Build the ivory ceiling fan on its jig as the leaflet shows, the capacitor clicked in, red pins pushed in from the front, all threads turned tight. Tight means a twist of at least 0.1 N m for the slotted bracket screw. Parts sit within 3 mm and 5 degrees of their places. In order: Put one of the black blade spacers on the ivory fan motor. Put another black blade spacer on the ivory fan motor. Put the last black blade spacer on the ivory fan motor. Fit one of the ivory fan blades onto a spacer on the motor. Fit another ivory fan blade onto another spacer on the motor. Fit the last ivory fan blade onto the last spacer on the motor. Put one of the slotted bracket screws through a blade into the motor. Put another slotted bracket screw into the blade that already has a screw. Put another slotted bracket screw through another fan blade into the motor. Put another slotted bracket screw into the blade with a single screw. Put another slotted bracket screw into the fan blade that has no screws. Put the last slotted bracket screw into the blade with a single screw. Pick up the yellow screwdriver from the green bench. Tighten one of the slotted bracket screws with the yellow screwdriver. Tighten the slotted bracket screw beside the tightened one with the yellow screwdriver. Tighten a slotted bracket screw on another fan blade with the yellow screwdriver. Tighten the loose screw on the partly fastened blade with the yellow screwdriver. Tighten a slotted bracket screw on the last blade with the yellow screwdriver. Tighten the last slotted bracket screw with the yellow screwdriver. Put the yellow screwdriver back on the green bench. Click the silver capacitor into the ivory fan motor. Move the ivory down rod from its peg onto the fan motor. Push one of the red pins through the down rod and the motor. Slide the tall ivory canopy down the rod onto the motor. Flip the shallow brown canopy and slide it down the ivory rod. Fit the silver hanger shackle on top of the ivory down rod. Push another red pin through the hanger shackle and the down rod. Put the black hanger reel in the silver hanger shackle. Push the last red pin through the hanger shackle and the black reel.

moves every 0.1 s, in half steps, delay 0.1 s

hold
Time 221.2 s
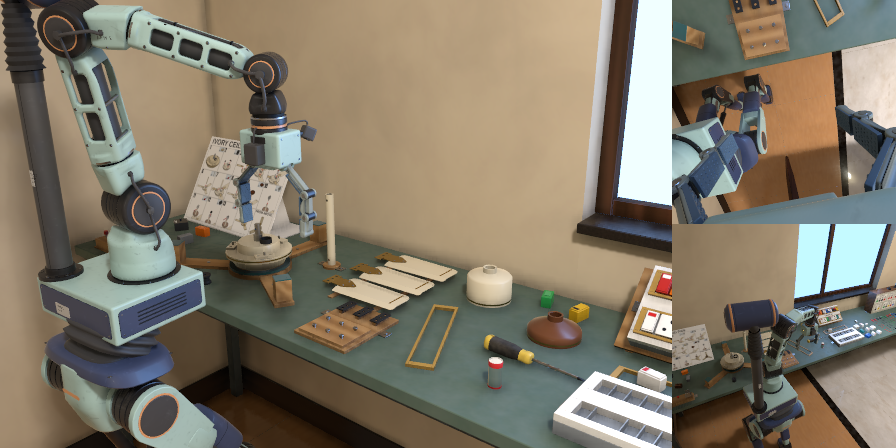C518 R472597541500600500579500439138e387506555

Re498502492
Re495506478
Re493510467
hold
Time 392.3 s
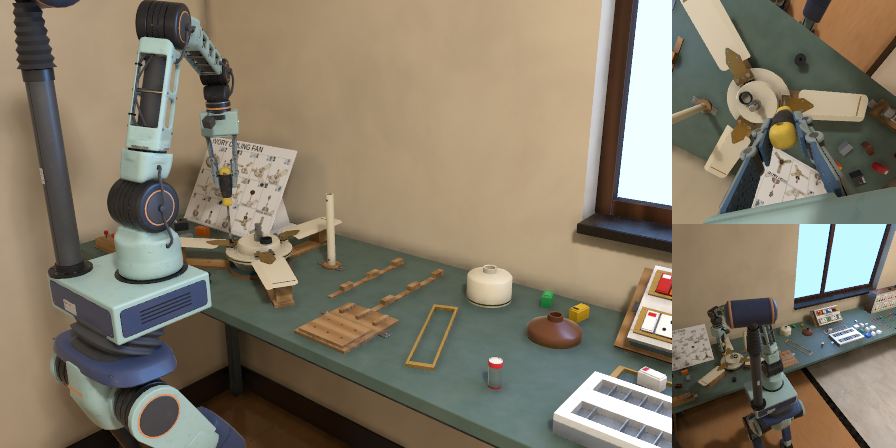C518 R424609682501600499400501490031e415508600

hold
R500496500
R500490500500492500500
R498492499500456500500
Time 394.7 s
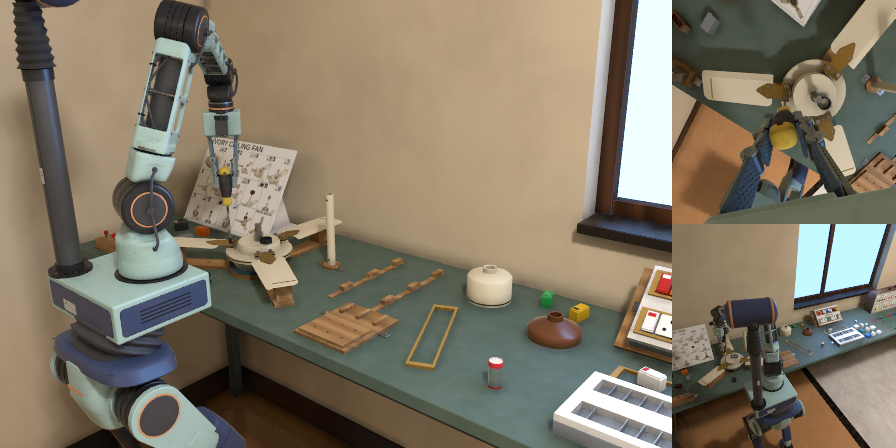C518 R424608680497600502599503514031e425509596

R499498502
R499496502
R499500502
R500506500500500500500
hold
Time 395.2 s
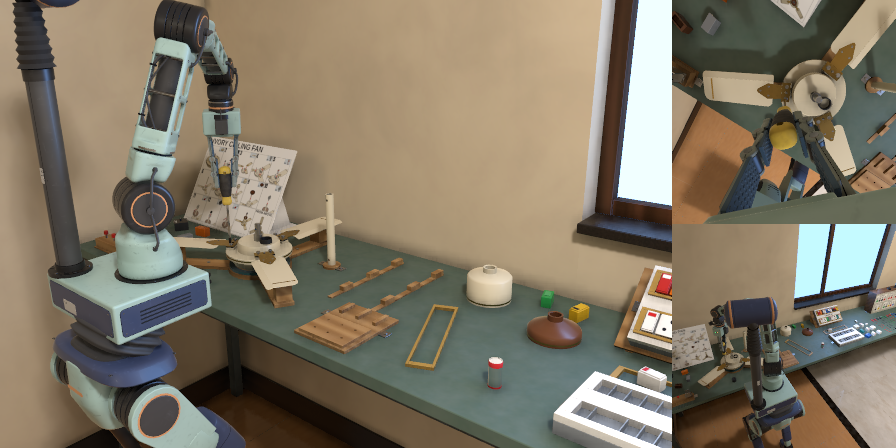C518 R424608680497600502599503514031e425509596

hold
R500500500
hold
R500500500500506500500
R500500500500538500500
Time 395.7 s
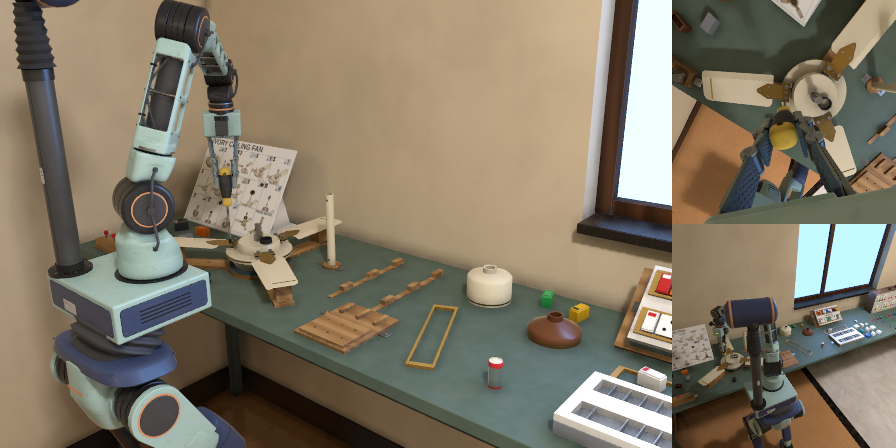C518 R424609680497600502599503513031e425509596

R500500500500574500500
R498500499498590499500
R497500501498590499500
R499500502498580499500
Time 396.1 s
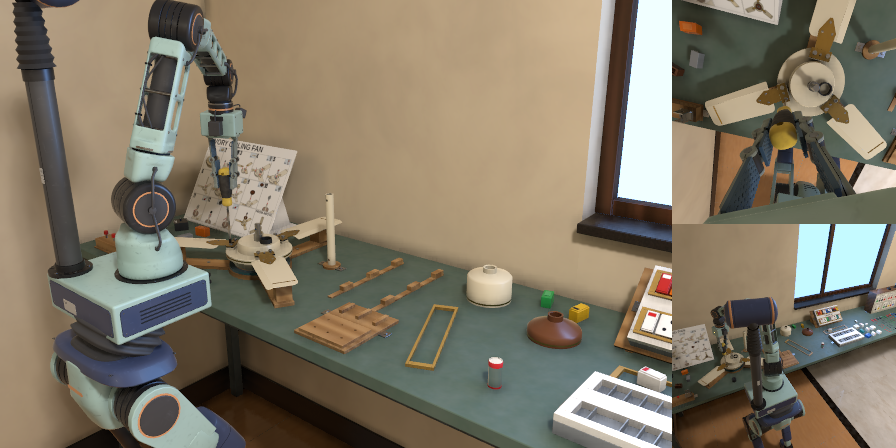C518 R424609681498600503595503468031e422508596

R500500500498564499500
R500500500498558499500
R500500500500556500500
R500500500498544499500
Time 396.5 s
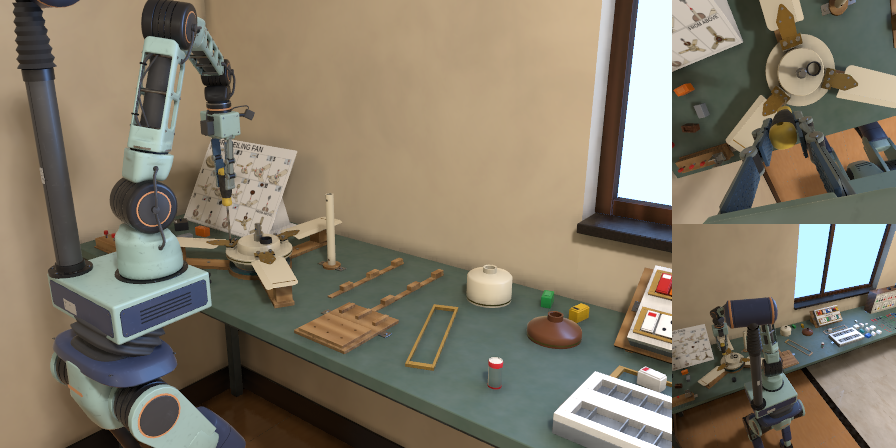C518 R424609681499600503561503421031e418507597

R500500500500480500500
R500500500500466500500
hold
hold
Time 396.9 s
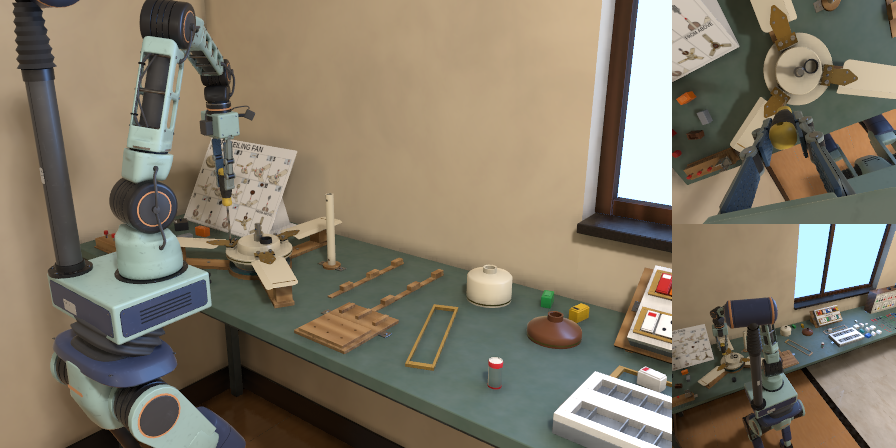C518 R424609681499600503564503423031e418507597

hold
R500500500500520500500
R500500500500536500500
hold
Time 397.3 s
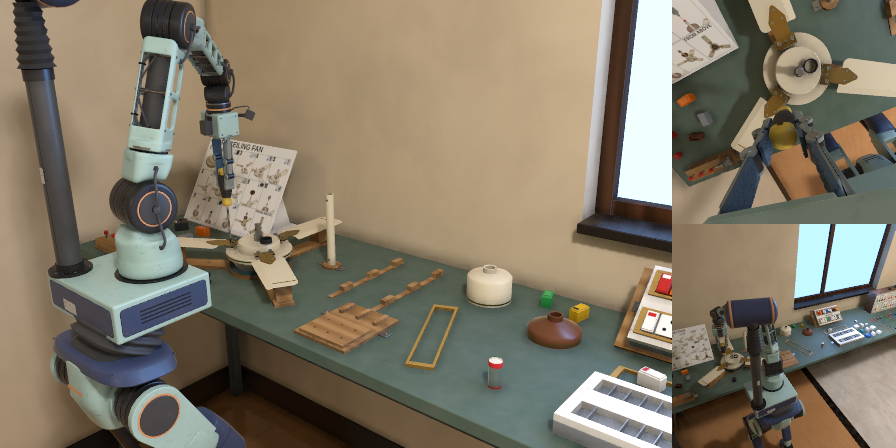C518 R424609681500600503555502417031e418507597

R500498500500498500500
R500492500
R500486500500490500500
R500480500500458500500
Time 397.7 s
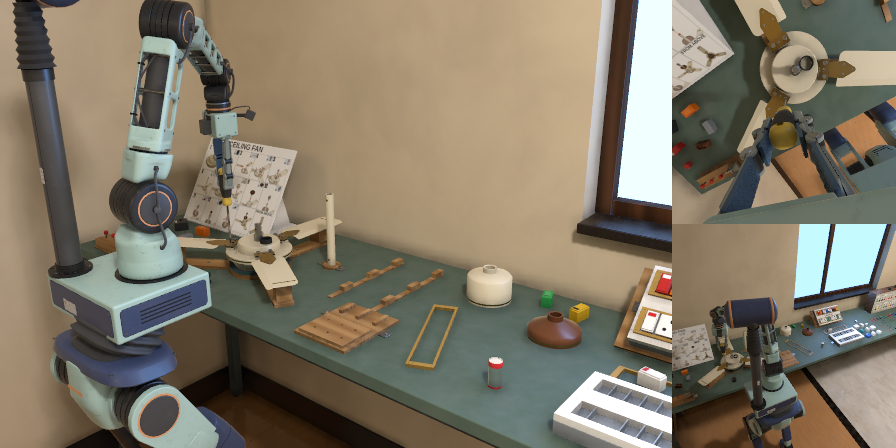C518 R424608681500600503553503415031e418507597

R501476503500422500500
R503484507500406500500
R505494510500404500500
R506500516500402500500e534510510
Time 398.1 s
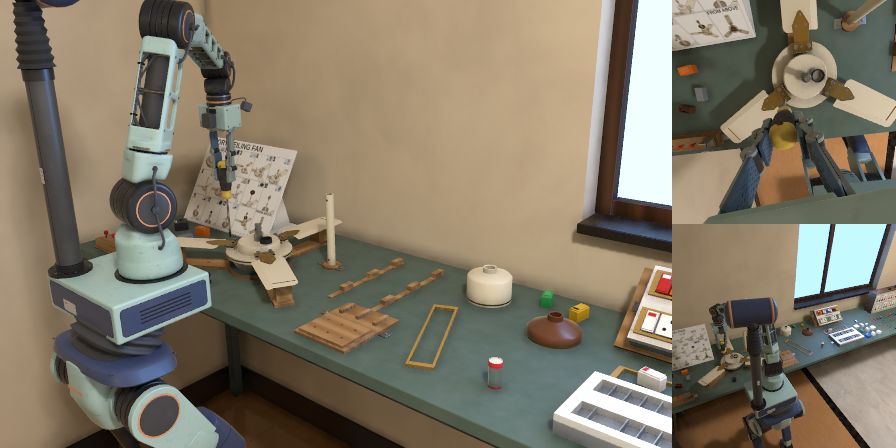C518 R424604682498600502591502459031e420508597

R506500516500402500500e541514515
R506500516500402500500e539514513
R505500518502402501500e538516515
R506502516502402501500e540518516
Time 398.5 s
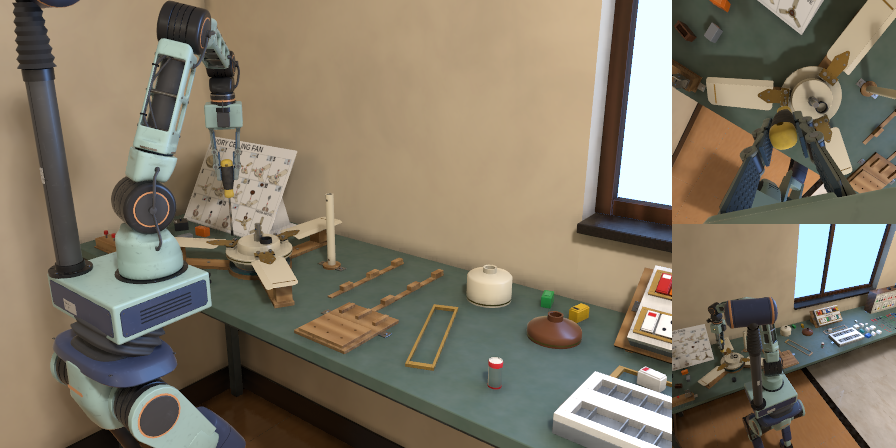C518 R425604685497600501595502532031e429511600

R505504515501402498500e541520515
R503510509501404498500
R501516506500410500500
R501516503500444500500
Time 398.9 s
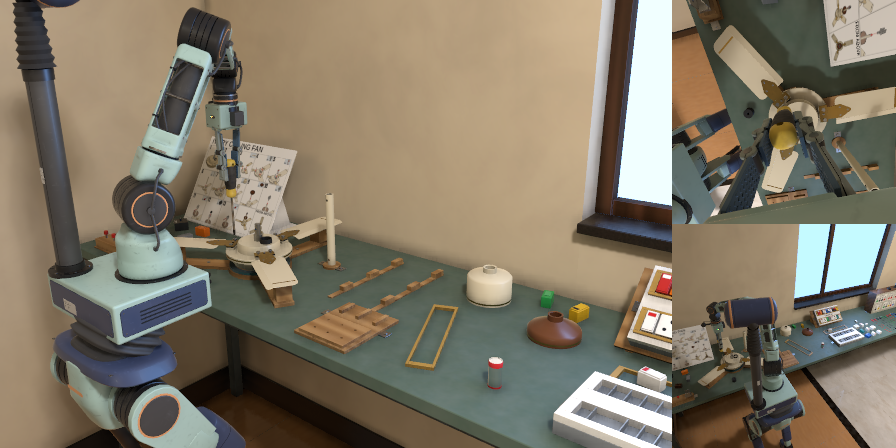C518 R426605688497600500549501587031e437516603

R500512500500480500500
hold
R500504500
hold
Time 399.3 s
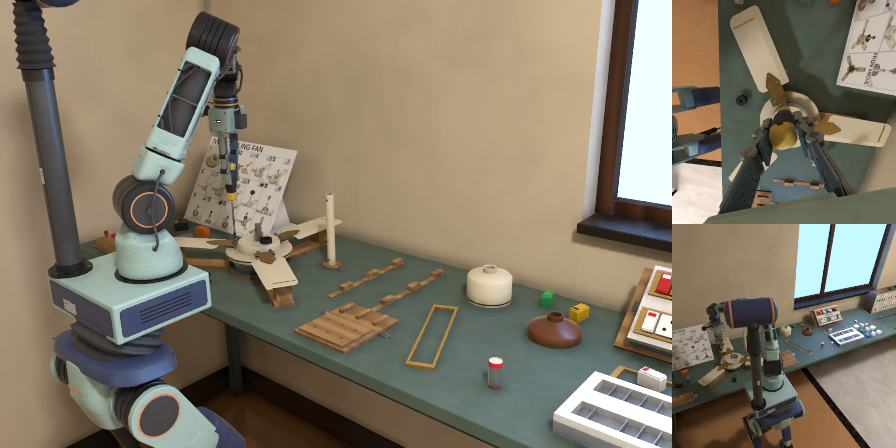C518 R427607688498600500533501594031e438516604

hold
R500498500
R500494500
R500498500
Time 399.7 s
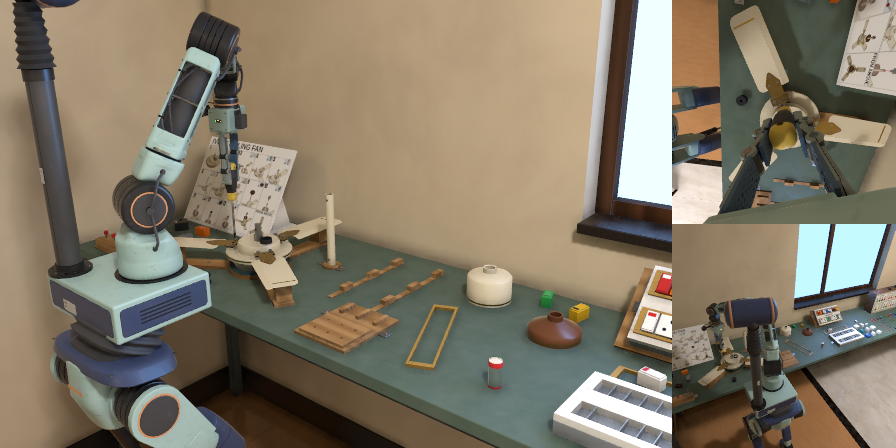C518 R427607688497600499533502594031e438516604

R498506499
hold
R500502500
hold
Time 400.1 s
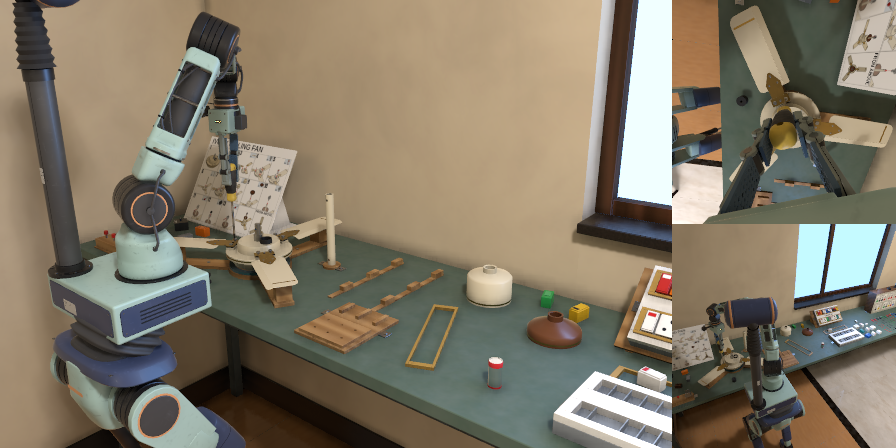C518 R426608688497600499534502594031e438516604

hold
R500500500500548500500
R501502498500596500500
R498502499501612498500
R497502498501612498500
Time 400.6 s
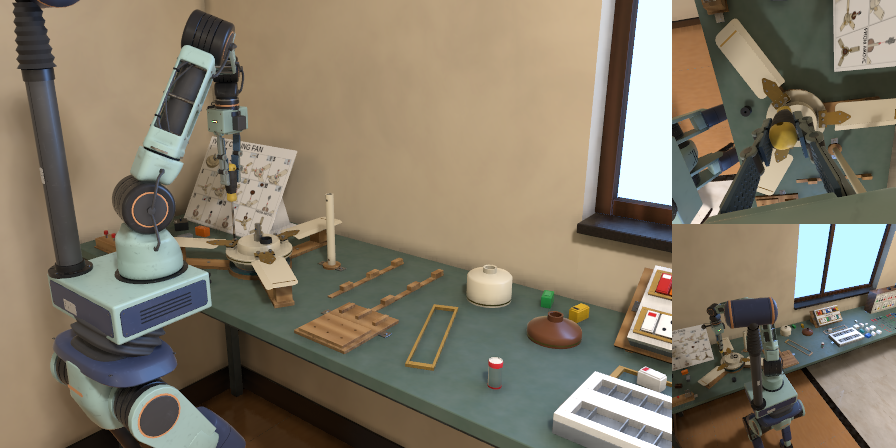C518 R426608688496600500572502569031e432513603

R497500501501614498500
R497500501500616500500e472490499
R499500502500614500500
R499500502500612500500
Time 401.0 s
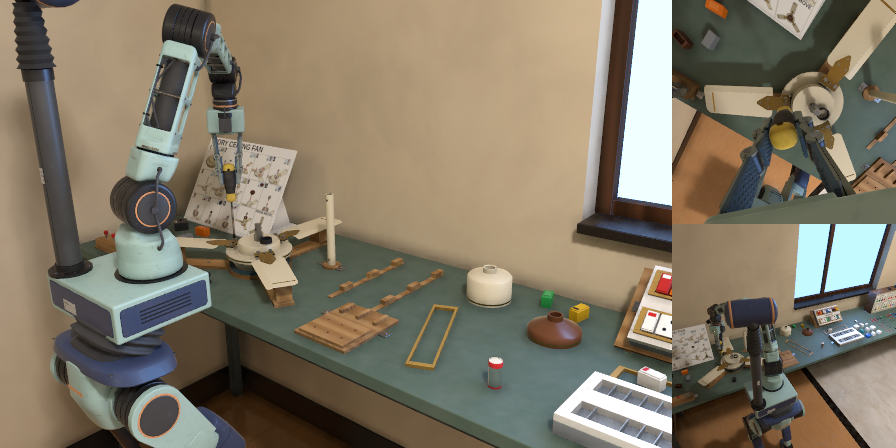C518 R426608688498600503599503490031e425511602

R499500502501614498500
R499500502501614498500
R499500502501614498500
R499500502500614500500
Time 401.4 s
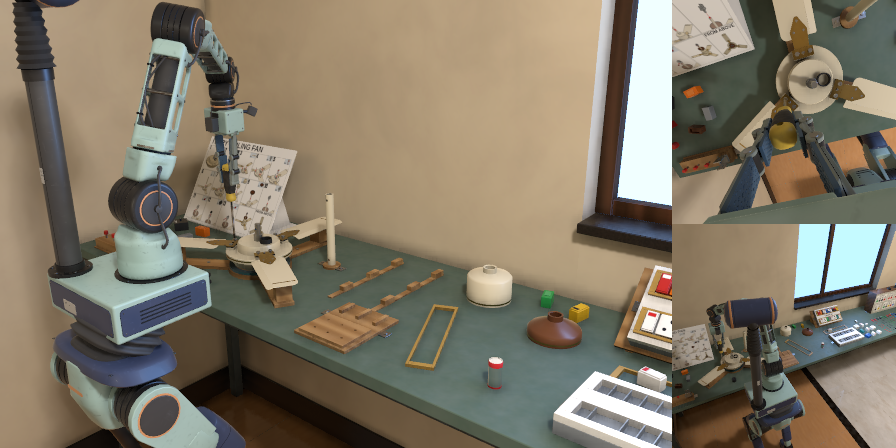C518 R425608688500600503557503418031e420509603

R501500503500614500500
R501500503500614500500
R501500503500614500500
R502500501500614500500
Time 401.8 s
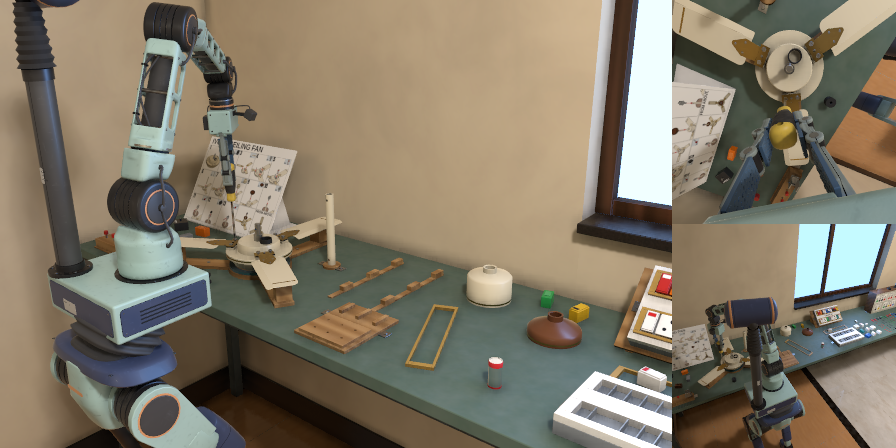C518 R425608689502600502474502403031e417509605

R502500501500616500500e496504509
R502500501500614500500
R502500501500612500500
R502500501500606500500
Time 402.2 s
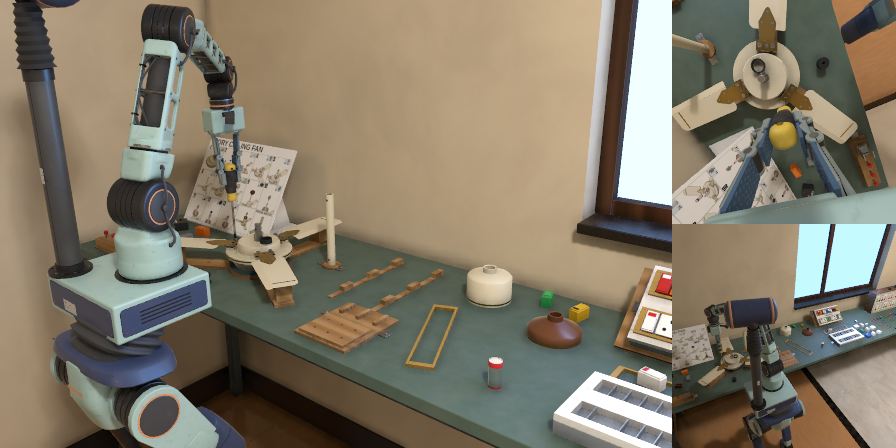C518 R426608689502600500410502457031e415510607

R500500500500566500500
R500500500500524500500
hold
hold
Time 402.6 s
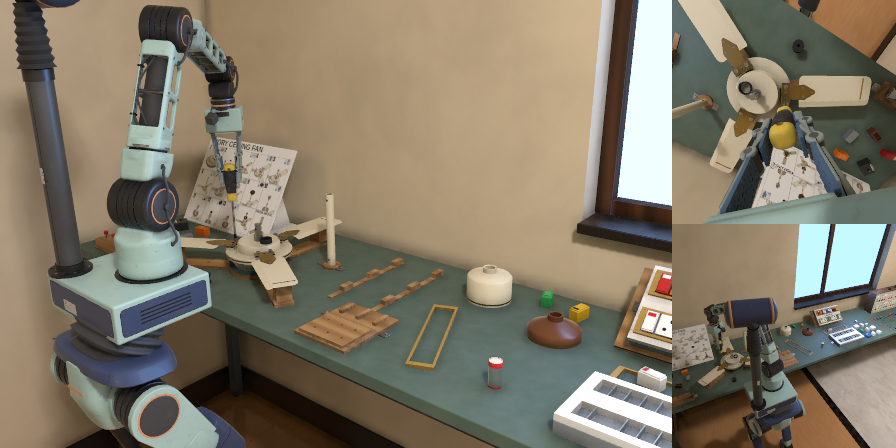C518 R426608689502600499400502497031e414510607

R500496500
R500492500500492500500
R498492499500454500500
R498496499500412500500
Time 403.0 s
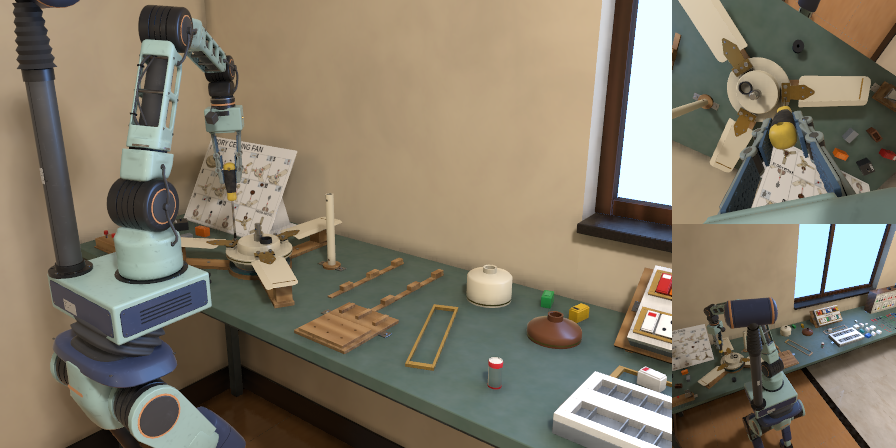C518 R426607689502600499400502494031e414510607

R498498499500394500500
R498500499500392500500
R498500499500390500500
R498500499500390500500e515498491
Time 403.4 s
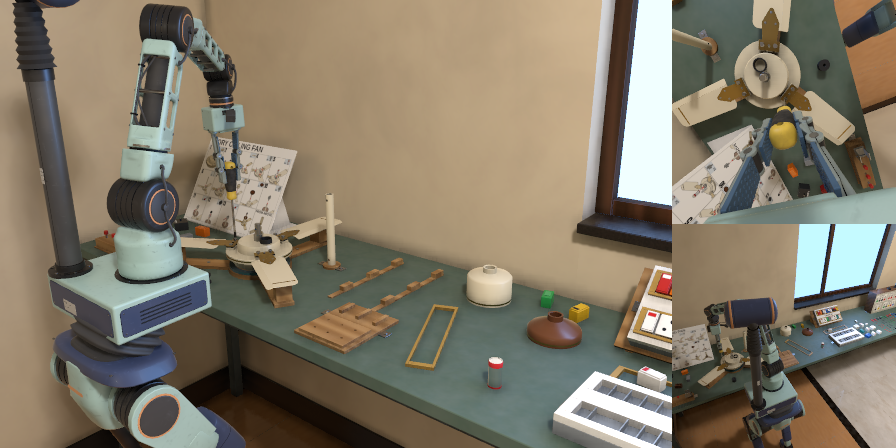C518 R425607689502600501438502422031e416509605

R499498497500390500500
R501500496500390500500
R499500497500388500500
R501498498500388500500
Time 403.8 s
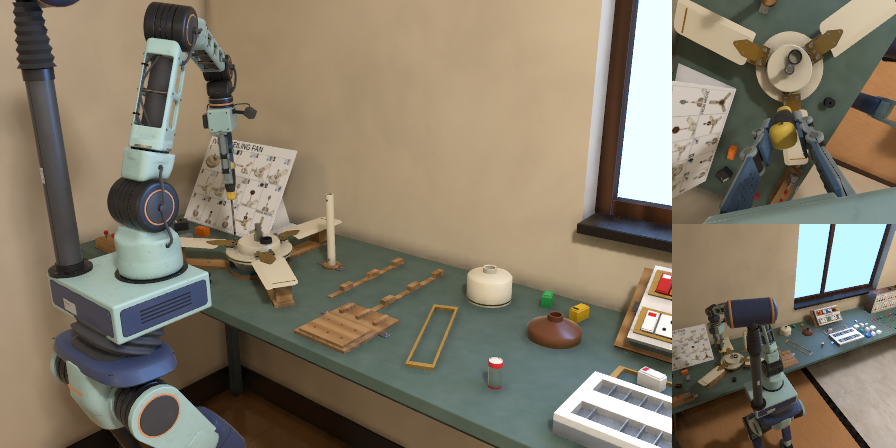C518 R425607689502600503507503400031e418509603

R501500498498390499500
R501500498498390499500e525506498
R501500498500388500500
R504500498499390502500
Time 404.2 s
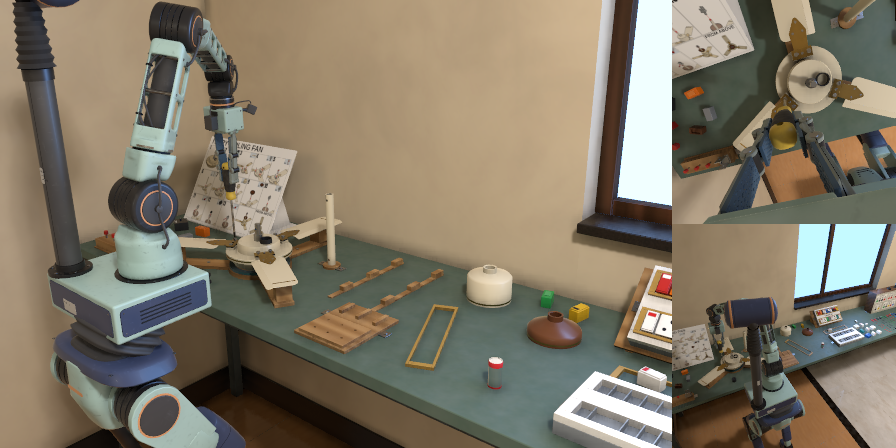C518 R425607688499600503585502447031e423510602

R503500499500388500500
R502500501500388500500
R502498501500388500500
R502500501500390500500e537514505
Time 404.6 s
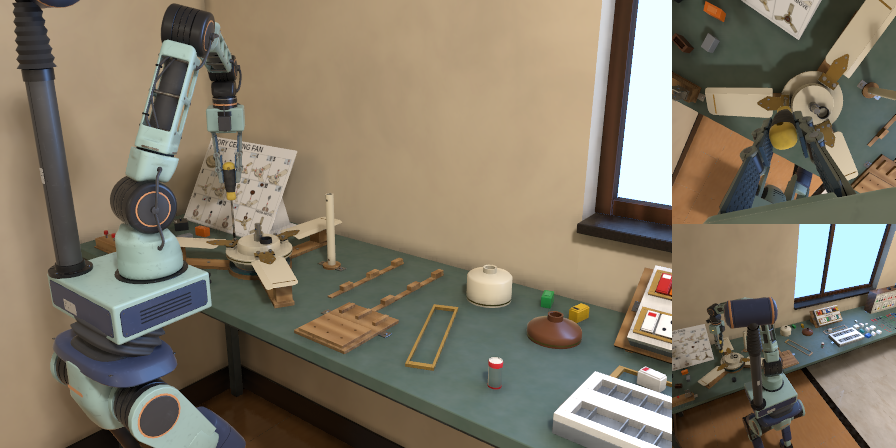C518 R426607688497600502596502529031e429512603

R502500501500390500500
R502500501500388500500
R501500503500388500500
R502500501500390500500
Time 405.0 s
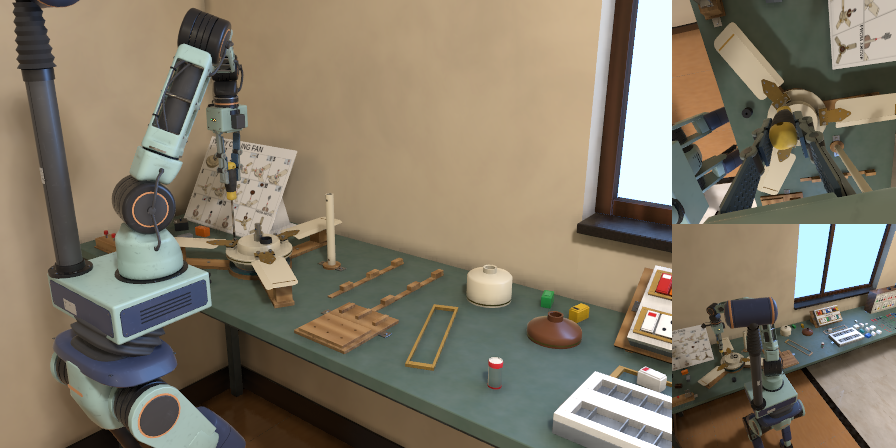C518 R426607688497600499542502591031e437516604

R501500503500388500500e543526507
R501500503500390500500
R499500502500390500500
R499500502500392500500
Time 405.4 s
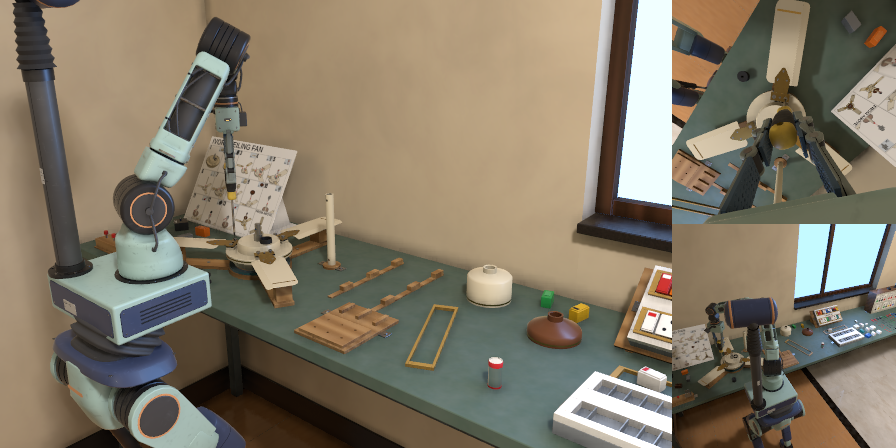C518 R427607689499600498460502591031e446521606

R497500501500390500500e542532508
R497500501500390500500
R497500501500388500500
R497500501500396500500
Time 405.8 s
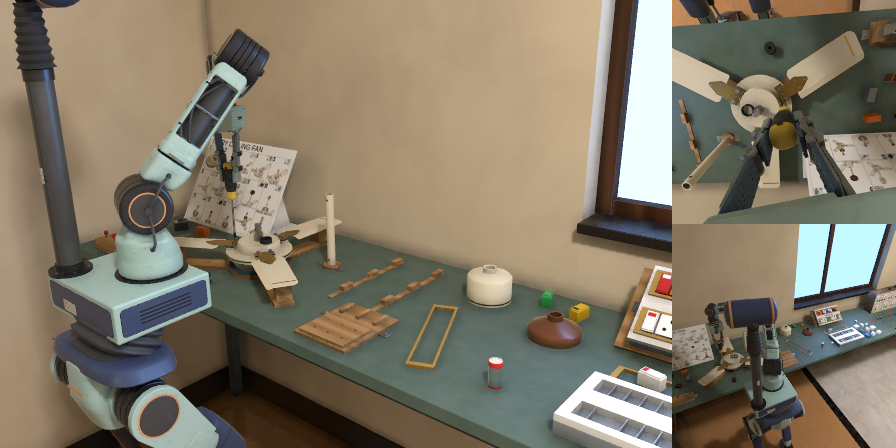C518 R426607689501600498409502541031e453526607

R500504500500438500500
R500508500500480500500
R498506499
R498502499500500500500
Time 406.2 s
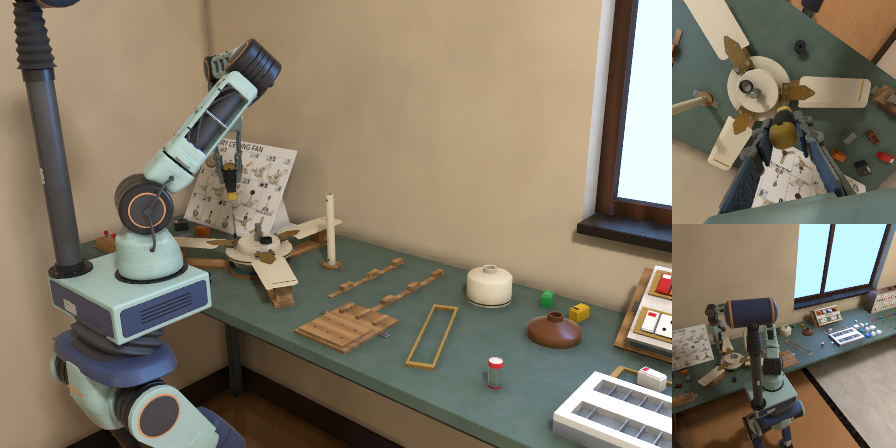C518 R426608689502600499400502493031e457531609

R500500500
hold
R500500500500508500500
R501500498500548500500
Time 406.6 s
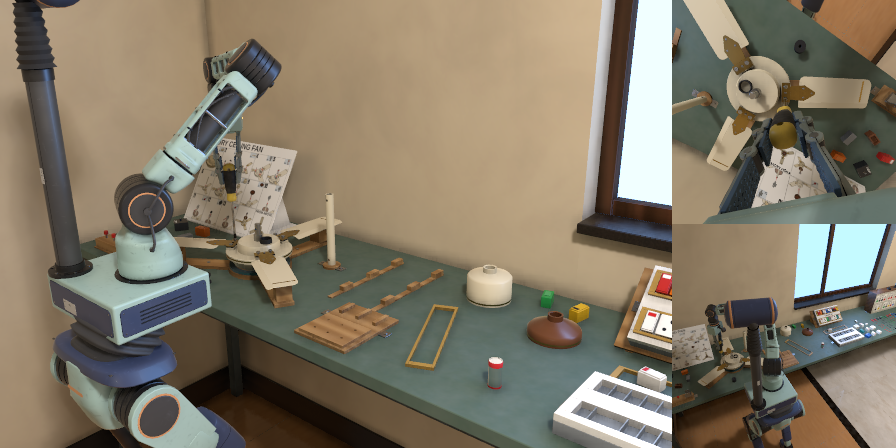C518 R426608689502600499400502493031e457531609

R503502499500592500500e476474494
R503502499500610500500
R503502499500614500500
R501502498500614500500
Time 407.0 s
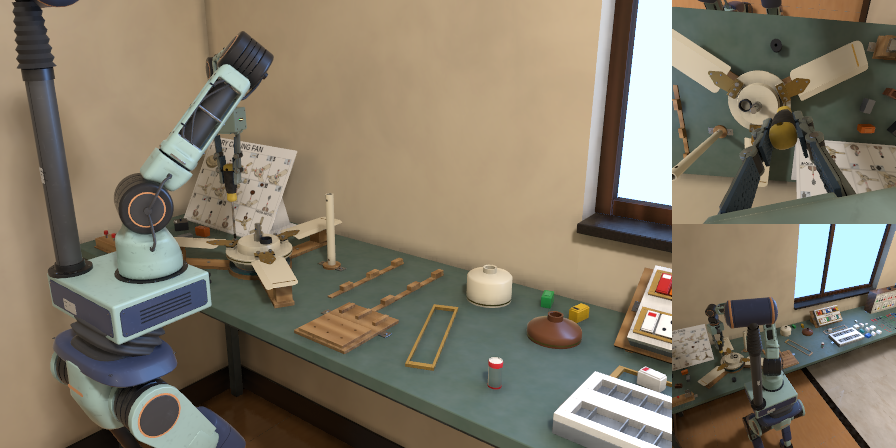C518 R426608689500600498412501548031e453526607

R498502499498614499500
R498502499498616499500
R499502497500612500500e461476491
R499502497500612500500
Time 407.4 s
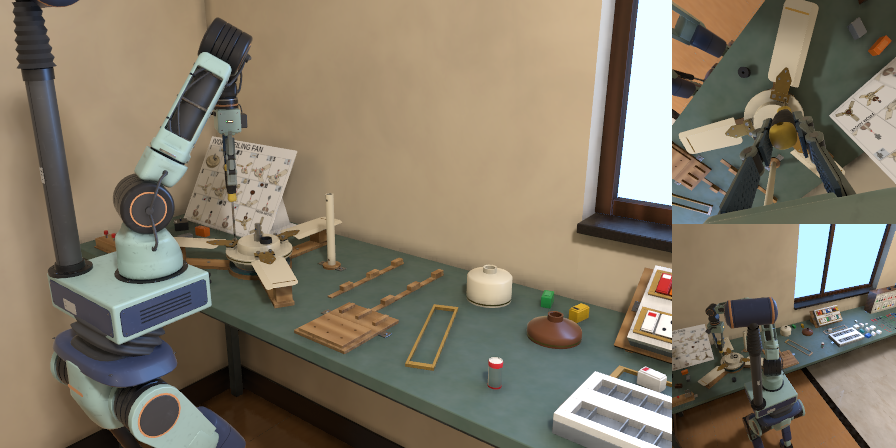C518 R426608689498600498492501600031e441518605

R499502497500614500500
R498502499498616499500
R498500499498614499500
R498502499500614500500e467486495
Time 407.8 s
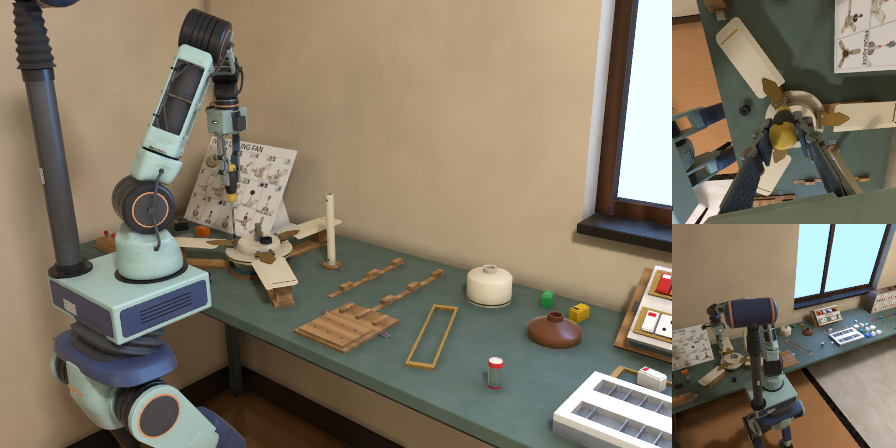C518 R426608688497600500571502571031e431513603

R498502499500614500500
R498502499500614500500
R497502501498614499500
R497500501498614499500
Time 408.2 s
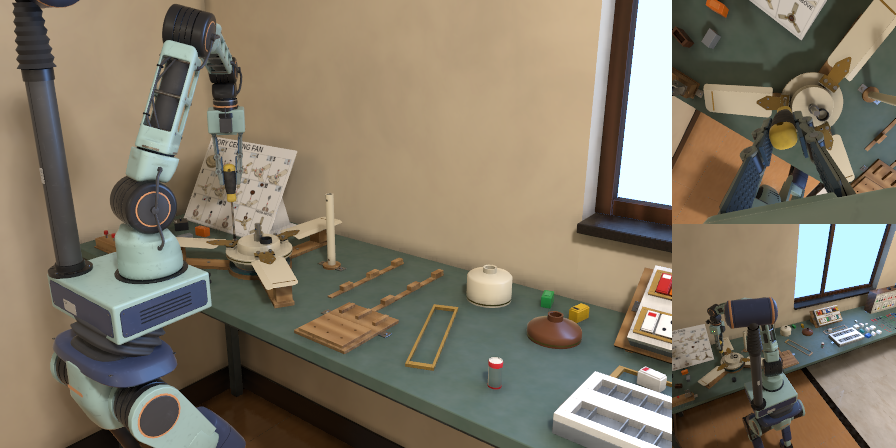C518 R426608688498600503600502491031e424510603

R497500501500616500500
R499500502500614500500
R499500502500614500500
R499500502500614500500
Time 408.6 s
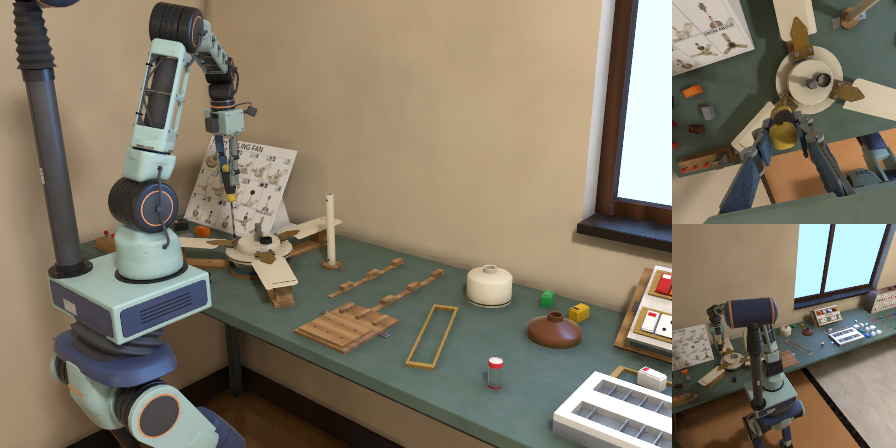C518 R425608688500600503557502418031e419509603

R499500502500614500500e493500507
R501500503500614500500
R501500503500616500500
R501500503500616500500
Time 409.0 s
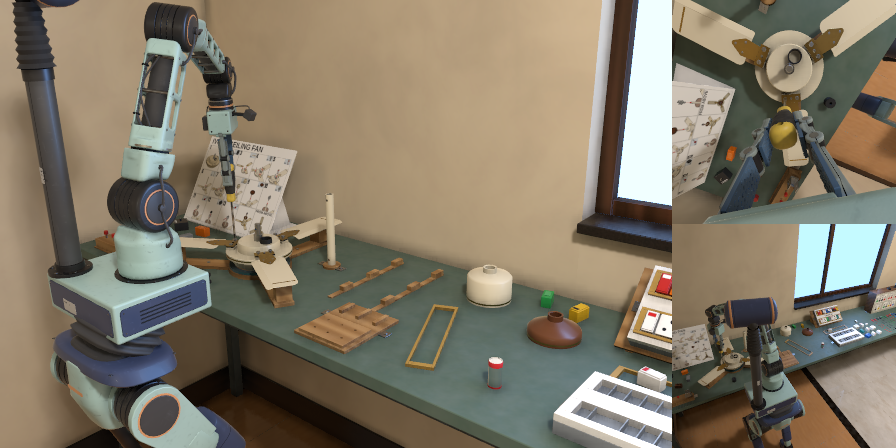C518 R425608689502600502474502403031e417509605

R502500501500614500500
R502500501500614500500
R502500501500606500500
R502500501500566500500
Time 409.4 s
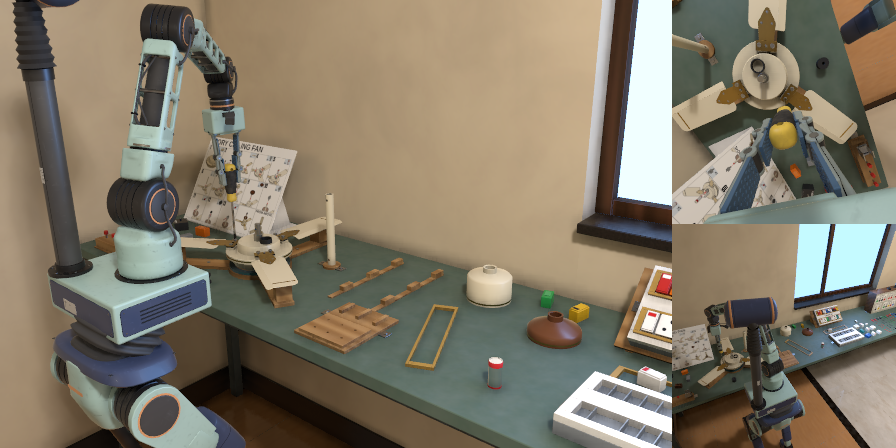C518 R426608689502600500410502457031e414510607

R500500500500524500500
hold
hold
R500496500
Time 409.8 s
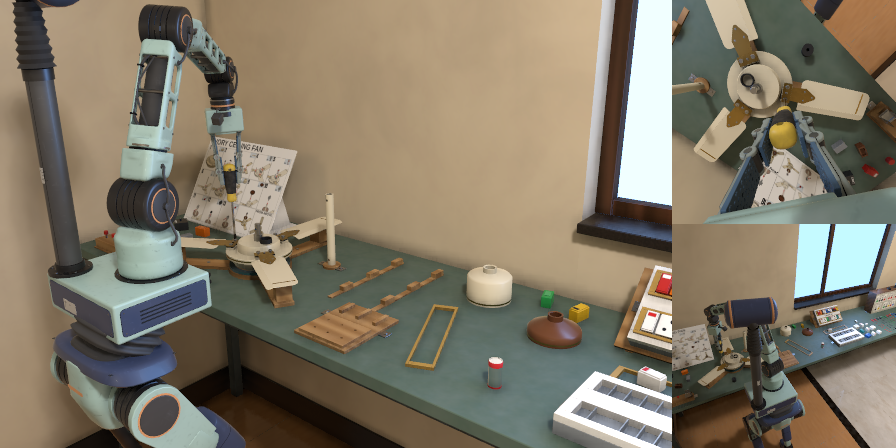C518 R426608689502600499403502476031e414510607

R500492500500492500500
R500492500500454500500
R498496499500412500500
R498500499500394500500
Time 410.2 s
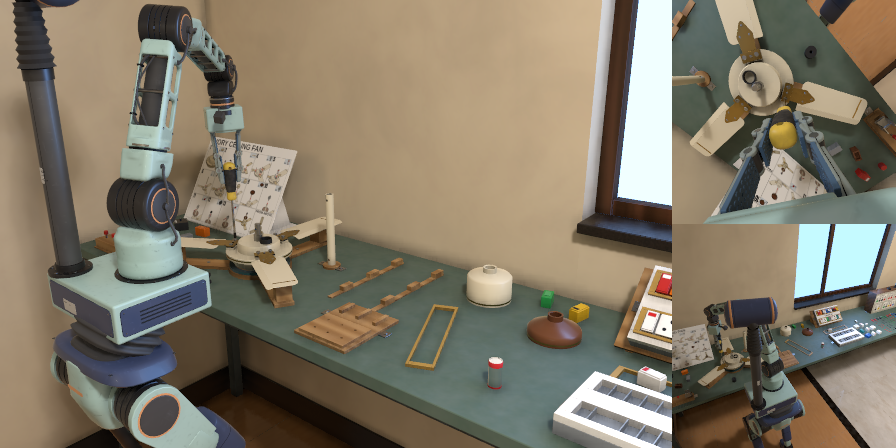C518 R426607689502600499408502461031e414510607

R498500499500390500500e515500491
R499498497500390500500
R499498497500390500500
R499500497500390500500
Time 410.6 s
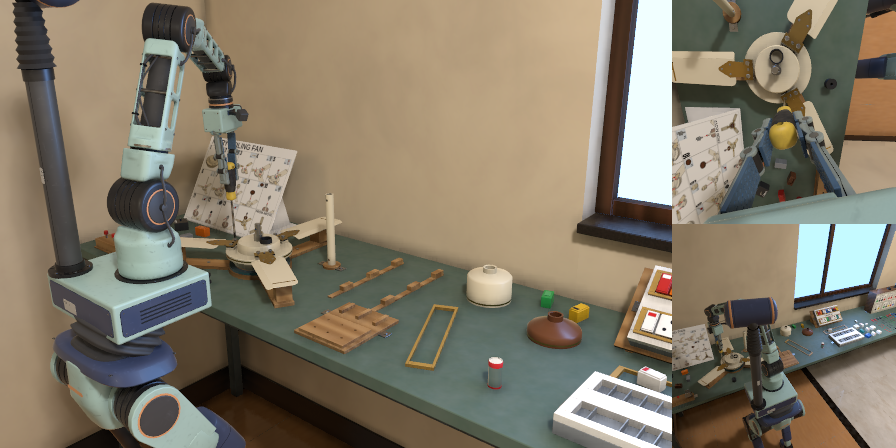C518 R425607689502600502476502403031e417509604

R501500498500390500500
R501500498499390502500
R499500497498388499500
R501500498500388500500e522504495
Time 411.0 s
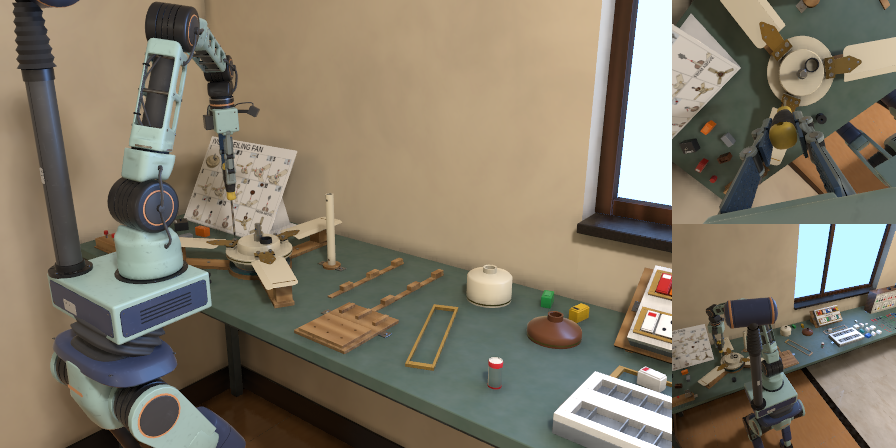C518 R425607688500600503557502418031e420509603

R501500498500390500500
R506500499500388500500
R503498499500388500500
R503498499500390500500
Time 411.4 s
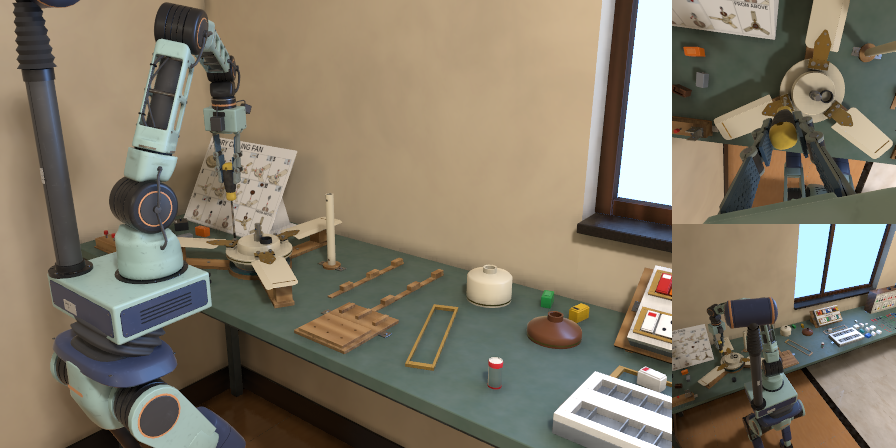C518 R426607688498600503597502477031e424510602

R502500501500390500500e536512504
R502500501500390500500
R502500501500390500500
R502500501500390500500
